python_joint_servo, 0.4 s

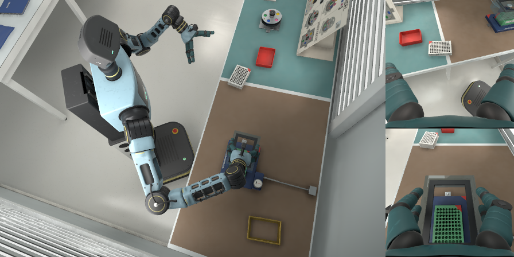R joints -22 63 26 103 107 -67 31, 459 -375 133, 46 61 -65, 80 -59 2, 96, tips 19 -56 131, 19 56 131, -19 66 128, -19 -66 128. L joints 13 29 0 133 -120 93 -103, 455 150 201, 46 -57 -68, -77 -64 1, 112, tips 19 95 113, 19 -95 113, -19 -92 115, -19 93 114. Torso joints 727. Base. Camera 263 -648 1218, 1 38 -93, 94 -32 -12
right.servo_j([-0.385, 1.107, 0.450, 1.802, 1.865, -1.169, 0.535])
right.gripper.move(0.096)
right.move_thumb(0.019, -0.056, 0.131)
right.move_index(0.019, 0.056, 0.131)
right.move_middle(-0.019, 0.066, 0.128)
right.move_ring(-0.019, -0.066, 0.128)
left.servo_j([0.226, 0.502, -0.004, 2.322, -2.093, 1.617, -1.801])
left.gripper.move(0.112)
left.move_thumb(0.019, 0.095, 0.113)
left.move_index(0.019, -0.095, 0.113)
left.move_middle(-0.019, -0.092, 0.115)
left.move_ring(-0.019, 0.093, 0.114)
torso.move(0.727)
base.move(0.000, 0.000, 0.000)

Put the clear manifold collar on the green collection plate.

right.servo_j([-0.485, 1.032, 0.585, 1.769, 1.867, -1.265, 0.435])
right.move_middle(-0.019, 0.013, 0.129)
right.move_ring(-0.019, -0.013, 0.129)
left.servo_j([0.224, 0.502, -0.005, 2.322, -2.096, 1.616, -1.801])
left.move_thumb(0.019, 0.094, 0.112)
left.move_middle(-0.019, -0.094, 0.113)
left.move_ring(-0.019, 0.095, 0.112)
